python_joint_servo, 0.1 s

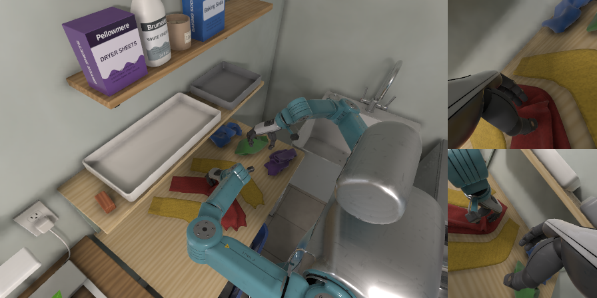R joints 84 60 -56 129 -108 84 -136, 454 -209 1063, 0 0 -100, 93 36 0, 60, tips 15 9 124, 21 85 126, 4 85 125. L joints 94 8 -102 90 47 -73 89, 542 -35 897, 1 -1 -100, -100 8 -2, 37, tips 15 -21 124, 21 -73 125, 4 -73 125. Torso joints 283. Base. Camera 205 432 1787, 37 -55 -75, -81 -58 3
right.servo_j([1.467, 1.053, -0.982, 2.256, -1.885, 1.473, -2.380])
right.gripper.move(0.060)
right.move_thumb(0.015, 0.009, 0.124)
right.move_index(0.021, 0.085, 0.126)
right.move_middle(0.004, 0.085, 0.125)
left.servo_j([1.645, 0.139, -1.782, 1.567, 0.818, -1.268, 1.550])
left.gripper.move(0.037)
left.move_thumb(0.015, -0.021, 0.124)
left.move_index(0.021, -0.073, 0.125)
left.move_middle(0.004, -0.073, 0.125)
torso.move(0.283)
base.move(0.000, 0.000, 0.000)

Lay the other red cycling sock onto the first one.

right.servo_j([1.469, 1.053, -0.981, 2.256, -1.884, 1.474, -2.380])
right.move_index(0.021, 0.084, 0.126)
left.servo_j([1.681, 0.139, -1.784, 1.584, 0.823, -1.295, 1.583])
left.gripper.move(0.038)
left.move_thumb(0.015, -0.020, 0.124)
left.move_index(0.021, -0.073, 0.126)
left.move_middle(0.004, -0.073, 0.126)
